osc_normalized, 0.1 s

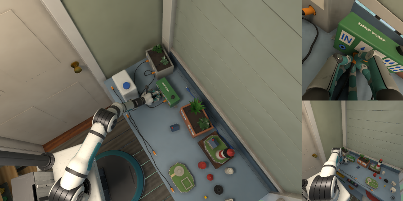R 640 479 28, 82 24 -51, 5 -93 -36, 7, tips 0 -12 145, 17 -4 142, 6 11 146, -6 9 145, -10 -3 144. Base. Camera 473 -34 1474, 7 32 -95, 95 -32 -4

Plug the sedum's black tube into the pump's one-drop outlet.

[0.015, 0.002, -0.003, -0.043, -0.013, 0.004, 0.88, 0.000, 0.000, 0.000, 0.000, 0.000, 0.000, 0.000, 0.000, 0.000, 0.000, 0.000, 0.000, 0.000, 0.000, 0.000, 0.000, 0.000, 0.000]
